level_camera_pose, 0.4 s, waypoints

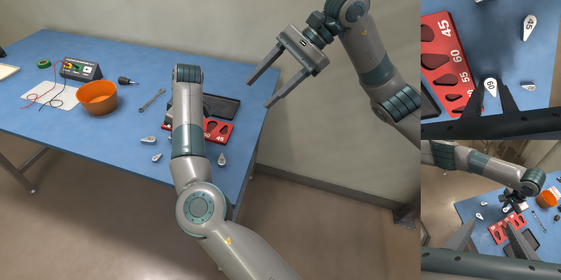R 124 383 534, -65 74 -15, -48 -25 84, 76. L -122 599 572, -22 97 9, -41 0 -91, 32. Camera 618, -1 73 69, 100 2 0
R531596383435574485452475584076 L470650393478597509459500409032

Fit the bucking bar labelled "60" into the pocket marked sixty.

R530596384434574485452475584076 L470646393478597510458500409000
